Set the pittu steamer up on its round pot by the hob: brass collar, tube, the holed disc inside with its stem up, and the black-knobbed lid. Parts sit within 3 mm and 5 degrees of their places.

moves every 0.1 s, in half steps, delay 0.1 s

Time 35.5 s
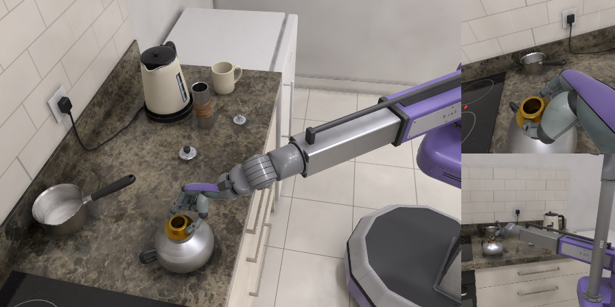C546 R450702396448565444426499567024t517517622i516581623m507533570r492528565l483531557e521673418

Rt499494500i500502500m500501506r500500503l500499504
Rm500501511r500501506l500500504
Rt499497500i499501500m500502511l500500506
Ri499501500m499502509l500500506
Rt499499500i499501500m499502506r499502507l500501509
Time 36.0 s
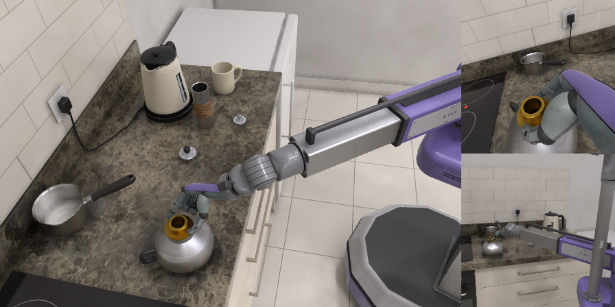C546 R450702396448565444426499567032t516512622i515583623m507535582r492529571l483531563e521673418

Ri500501500m500501503
Rm500501502r500501503
R502496502r500501501
R506488506l500501502
R511476513
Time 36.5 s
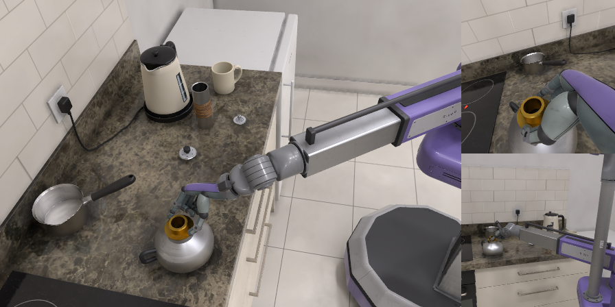C546 R450702396448565444426499567034t515511622i515584623m506536586r491531578l482532569e521673418

R518458529m500500501
R523446546t500497500i500503500
R523450571498504502500t500494500i500506499
R519464593498508502500
R516474607498510502500
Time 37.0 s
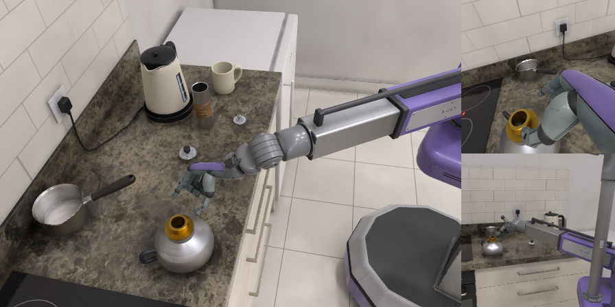C546 R455692409446564445428499569041t515506622i515589622m506536587r491532578l482532570e527665429

R514478613498510502500
R514480613496510502500
R514478613498510502500
R516478613498510502500
R516478613498510502500
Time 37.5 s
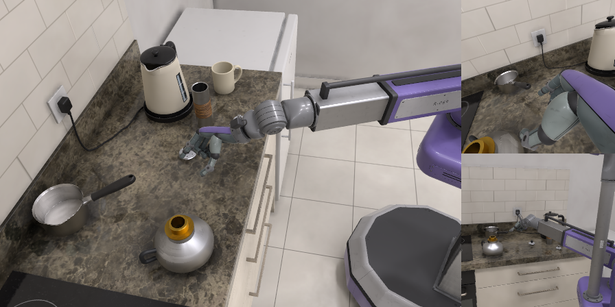C546 R458687436441562448433499575042t515505622i515589622m506536587r491532578l482532570e532661450

R516480615498510502500
R514480615498512504500
R514480615498512504500
R514480613498510502500
R516478613498510502500
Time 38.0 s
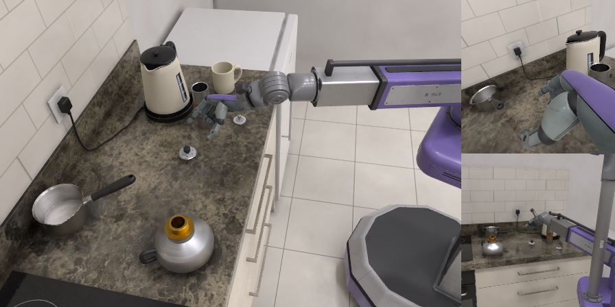C546 R461683461436559452439499580042t515505622i515589622m506536587r491532578l482532570e536660466

R516478613498512502500
R516480613496514504500
R514484613496516504500
R516490613498516504500
R516500613498514502500
